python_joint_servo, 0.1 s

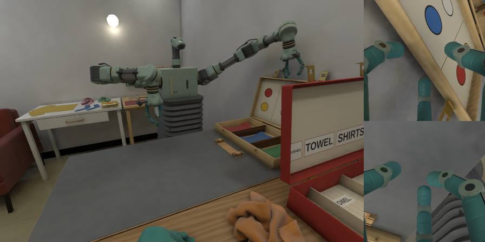R joints 110 54 -102 118 -112 107 29, 423 -262 190, 0 0 -100, -100 0 0, 26, tips 0 -39 147, 11 6 147, -11 6 147. L joints 137 45 -130 58 -124 126 -133, 528 533 391, 5 29 -96, 1 -96 -29, 54, tips 0 35 147, 30 -17 147, -30 -17 147. Torso joints 291. Base. Camera 1248 -411 484, -88 32 -34, 35 94 -3
right.servo_j([1.915, 0.948, -1.780, 2.067, -1.958, 1.866, 0.497])
right.gripper.move(0.026)
right.move_thumb(0.000, -0.039, 0.147)
right.move_index(0.011, 0.006, 0.147)
right.move_middle(-0.011, 0.006, 0.147)
left.servo_j([2.385, 0.789, -2.270, 1.012, -2.158, 2.197, -2.324])
left.gripper.move(0.054)
left.move_thumb(0.000, 0.035, 0.147)
left.move_index(0.030, -0.017, 0.147)
left.move_middle(-0.030, -0.017, 0.147)
torso.move(0.291)
base.move(0.000, 0.000, 0.000)

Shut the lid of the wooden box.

right.move_index(0.010, 0.005, 0.147)
right.move_middle(-0.010, 0.006, 0.147)
left.servo_j([2.382, 0.788, -2.269, 1.009, -2.158, 2.195, -2.324])
left.gripper.move(0.056)
left.move_thumb(0.000, 0.038, 0.147)
left.move_index(0.033, -0.019, 0.147)
left.move_middle(-0.033, -0.019, 0.147)
